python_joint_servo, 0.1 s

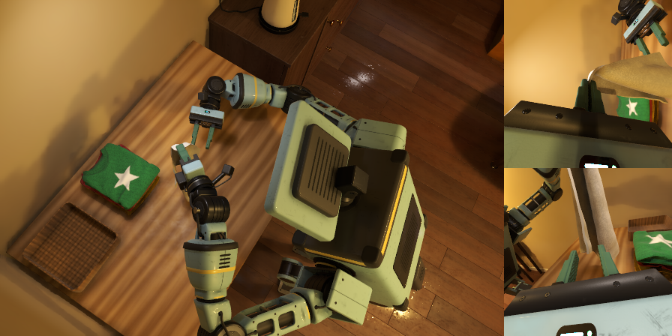R joints 102 25 -52 65 140 -75 -73, 611 -46 187, -21 97 -8, 98 21 -1, 37. L joints 150 45 -84 106 79 -41 -54, 604 83 402, 71 -64 -28, -21 19 -96, 3. Torso joints 286. Base. Camera 348 463 1412, 6 -38 -92, -92 -38 10
right.servo_j([1.786, 0.436, -0.909, 1.130, 2.446, -1.313, -1.273])
right.gripper.move(0.037)
left.servo_j([2.624, 0.794, -1.465, 1.854, 1.383, -0.715, -0.951])
left.gripper.move(0.003)
torso.move(0.286)
base.move(0.000, 0.000, 0.000)

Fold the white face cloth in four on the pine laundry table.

right.servo_j([1.780, 0.425, -0.910, 1.153, 2.435, -1.287, -1.261])
left.servo_j([2.623, 0.794, -1.465, 1.854, 1.380, -0.713, -0.948])
left.gripper.move(0.000)
